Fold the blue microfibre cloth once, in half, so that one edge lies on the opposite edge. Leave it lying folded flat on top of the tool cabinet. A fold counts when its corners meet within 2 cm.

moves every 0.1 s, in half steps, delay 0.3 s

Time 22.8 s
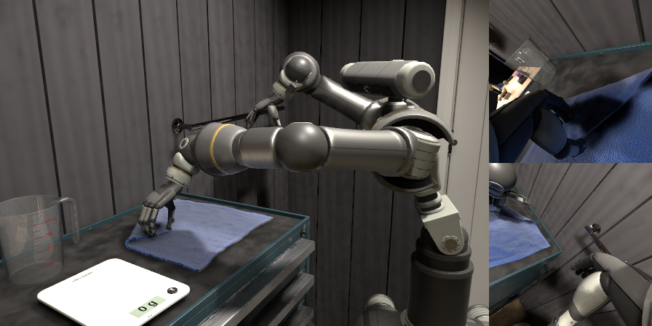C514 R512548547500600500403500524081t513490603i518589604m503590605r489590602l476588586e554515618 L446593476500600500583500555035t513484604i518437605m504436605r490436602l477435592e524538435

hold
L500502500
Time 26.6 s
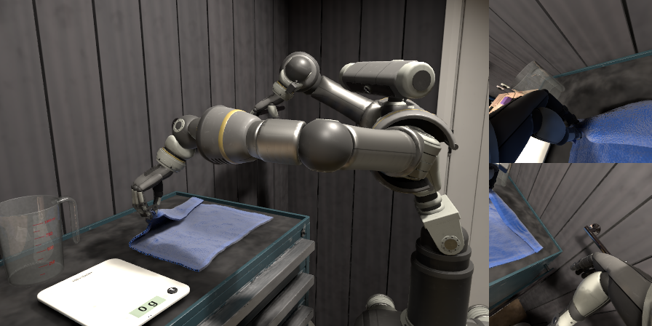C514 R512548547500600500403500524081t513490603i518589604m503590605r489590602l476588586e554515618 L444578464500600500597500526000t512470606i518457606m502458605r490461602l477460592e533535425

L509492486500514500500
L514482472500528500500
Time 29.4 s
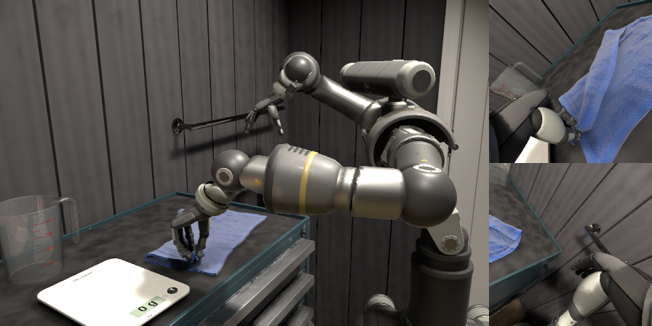C514 R512548547500600500403500524081t513490603i518589604m503590605r489590602l476588586e555515618 L473590435500600500590500456000t511470606i514455606m502458606r490461602l477460592e567551401

hold
L506490499500492500500
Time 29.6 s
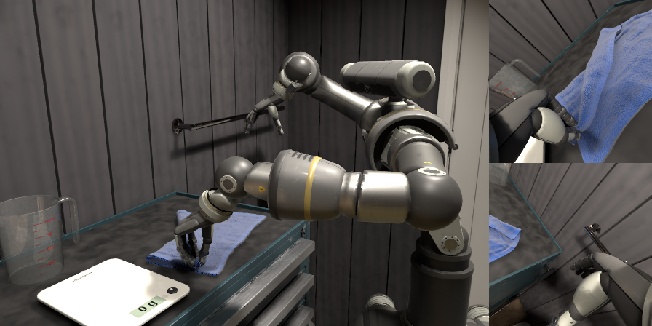C514 R512548546500600500403500524081t513490603i518589604m503590605r489590602l476588586e555515618 L474591435500600500590500456000t511470606i514455606m502458606r490461602l477460592e569552401

L513484495500484500500
L520488491498484501500
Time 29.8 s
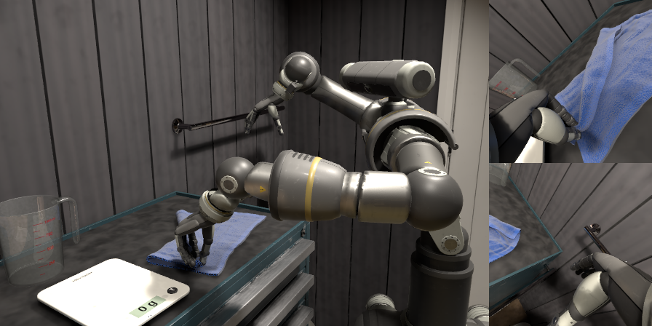C514 R512548547500600500403500524081t513490603i518589604m503590605r489590602l476588586e555515618 L474591435500600500590500456000t511470606i514455606m502458606r490461602l477460592e569552401

L524498489500488500500
L520508491500492500500
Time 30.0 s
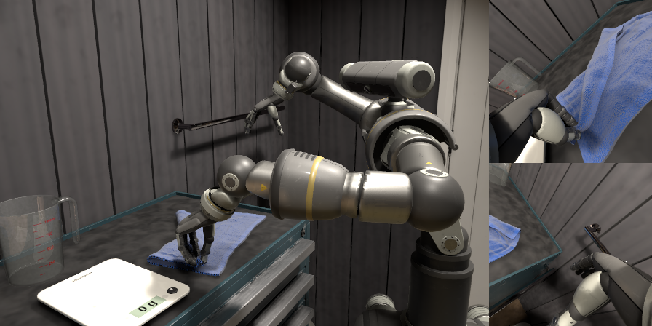C514 R512548546500600500403500524081t513490603i518589604m503590605r489590602l476588586e555515618 L475590434500600500591500460000t511470606i514455606m502458606r490461602l477460592e569552400

L517514493
L510512497
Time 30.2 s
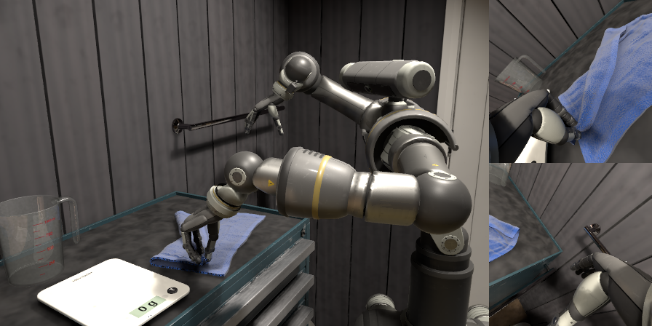C514 R512548547500600500403500524081t513490603i518589604m503590605r489590602l476588586e555515618 L478589433500600500594500465000t511470606i514456606m502457606r490461602l477460592e572553400

hold
hold
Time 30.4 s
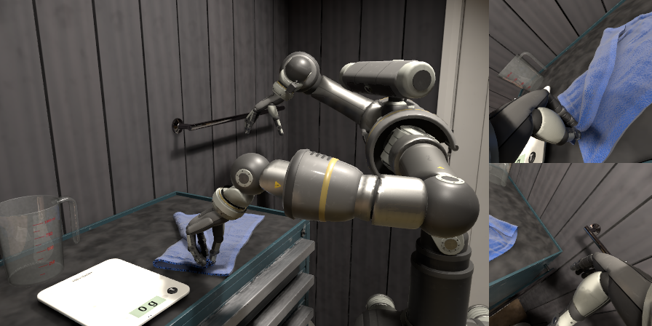C514 R512548546500600500403500524081t513490603i518589604m503590605r489590602l476588586e555515618 L480590433500600500594500467000t511470606i514456606m502457606r490461602l477460592e574554399

hold
R481512481500494500500t500503501i500497501m500497500r500497500l500498501
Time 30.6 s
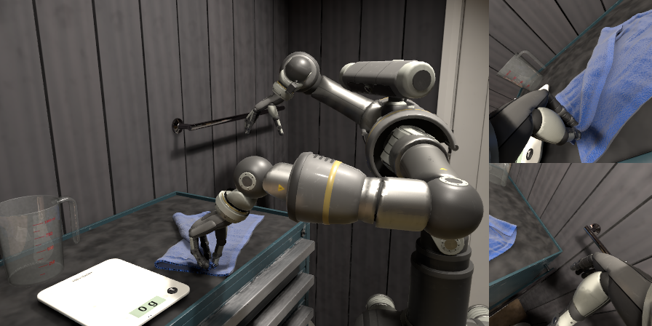C514 R512548547500600500403500524081t513490603i518589604m503590605r489590602l476588586e555515618 L481591432500600500594500467000t511470606i514456606m502457606r490461602l477460592e576555399

R460524460500486500500t500507501i500493501m500493500r500493500l500495503
R443536444500482500500t500510501i500490501m500490500r500490500l500493504
R436540439500480500500t500511500i500490500m500489500r500489500l500493503
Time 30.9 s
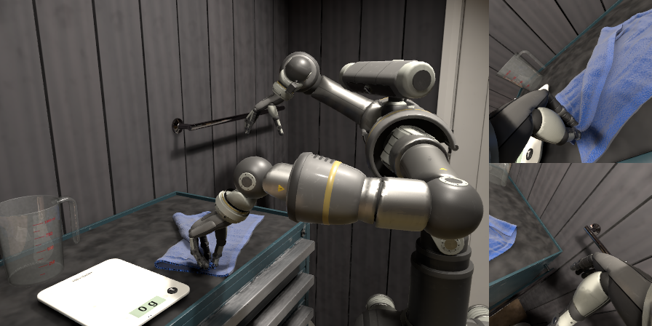C514 R512548547500600500403500524081t513490603i518589604m503590605r489590602l476588586e555515618 L481591432500600500594500467000t511470606i514456606m502457606r490461602l477460592e576555399

R434540436500478500500t500511500i500490500m500489500r500489500l501492503
R433540434500478500500t500511500i500490500m500489500r500489500l501492502
